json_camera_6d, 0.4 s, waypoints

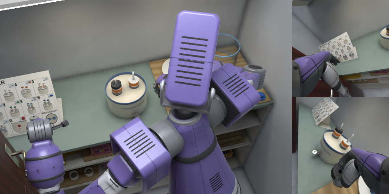R 87 -19 1499, 4 62 78, -83 -42 37, 43, tips 15 18 124, 24 75 126, 6 76 125, -10 41 57. L -380 158 1164, 3 63 78, 61 61 -51, 96, tips 15 12 123, 21 -106 124, 4 -106 125, -13 -107 122. Base. Camera 1307, -3 -63 -78
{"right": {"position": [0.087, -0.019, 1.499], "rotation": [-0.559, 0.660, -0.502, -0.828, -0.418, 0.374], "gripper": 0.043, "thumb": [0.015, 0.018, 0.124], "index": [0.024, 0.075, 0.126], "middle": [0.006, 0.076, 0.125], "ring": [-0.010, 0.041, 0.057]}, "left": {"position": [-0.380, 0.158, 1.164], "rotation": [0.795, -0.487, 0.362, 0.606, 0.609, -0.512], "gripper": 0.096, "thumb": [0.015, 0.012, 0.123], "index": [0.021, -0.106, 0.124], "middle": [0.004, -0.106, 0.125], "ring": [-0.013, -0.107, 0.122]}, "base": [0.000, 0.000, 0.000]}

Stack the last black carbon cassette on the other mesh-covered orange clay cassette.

{"right": {"position": [0.019, -0.090, 1.462], "rotation": [-0.545, 0.666, -0.510, -0.838, -0.408, 0.362], "gripper": 0.028, "thumb": [0.016, 0.035, 0.121], "index": [0.023, 0.067, 0.124], "middle": [0.006, 0.067, 0.123], "ring": [-0.010, 0.043, 0.056]}, "left": {"position": [-0.380, 0.158, 1.164], "rotation": [0.795, -0.487, 0.361, 0.606, 0.609, -0.512], "gripper": 0.096, "thumb": [0.015, 0.012, 0.123], "index": [0.021, -0.106, 0.124], "middle": [0.004, -0.106, 0.125], "ring": [-0.013, -0.107, 0.122]}, "base": [0.000, 0.000, 0.000]}
